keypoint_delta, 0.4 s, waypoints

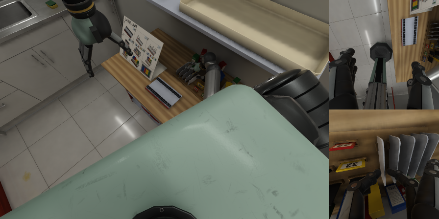R 239 740 608, -5 95 30, -65 -26 71, 13, tips 0 -16 145, 23 97 134, 0 14 146, -23 103 129. L -190 317 327, 0 100 0, 86 0 52, 126, tips 0 76 145, 23 -74 147, 0 -74 147, -23 -74 147. Base. Head -31 66. Camera 820, 0 91 40, 100 0 0

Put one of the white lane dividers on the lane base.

R499513501494497506504501495t500504500i500505495m500496500r500500500 L500500500 B500500500
